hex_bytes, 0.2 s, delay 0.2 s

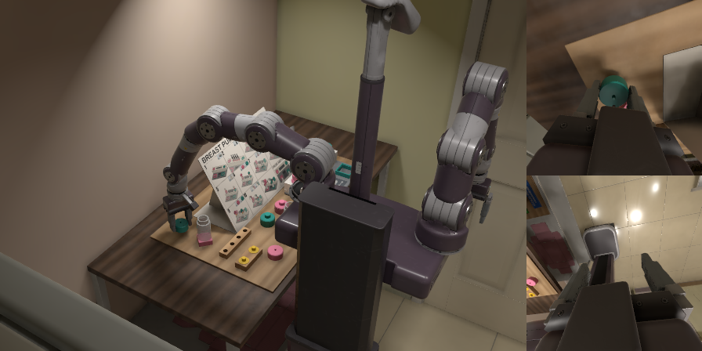R 587 1110 1366, 0 100 0, 85 0 -52, 94. L -286 1343 1587, -1 100 0, 85 0 53, 50. Base. Camera 2250, 0 58 81, 100 0 0

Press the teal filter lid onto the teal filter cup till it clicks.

80080080080080080000070E8E463F7F5809854848800800800
